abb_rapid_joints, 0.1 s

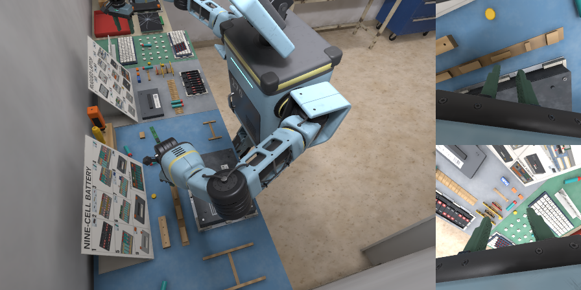R joints 122 74 -105 60 -90 98 -65, 415 -676 311, -2 -3 -100, 78 -63 0, 62. L joints 101 27 -114 102 85 -67 38, 422 109 100, 0 -1 -100, -63 -78 1, 28. Torso joints 502. Base. Camera 478 596 988, -26 -53 -81, -92 38 5
T_ROB_R: MoveAbsJ [122.4,74.1,-105.2,60.5,-89.7,98.0,-65.4], vmax, fine, tool0;
T_ROB_R: g_MoveTo 61.9;
T_ROB_L: MoveAbsJ [101.2,26.9,-113.6,102.3,84.7,-66.5,37.5], vmax, fine, tool0;
T_ROB_L: g_MoveTo 28.4;
Set_torso [502.2];
Set_base [0.0,0.0,0.0];

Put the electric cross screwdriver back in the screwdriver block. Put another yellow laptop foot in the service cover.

T_ROB_R: MoveAbsJ [122.5,74.2,-105.2,60.8,-89.8,98.1,-65.3], vmax, fine, tool0;
T_ROB_L: MoveAbsJ [101.2,27.1,-113.6,102.6,84.5,-66.4,37.7], vmax, fine, tool0;
Set_base [8.4,-8.4,-4.2];
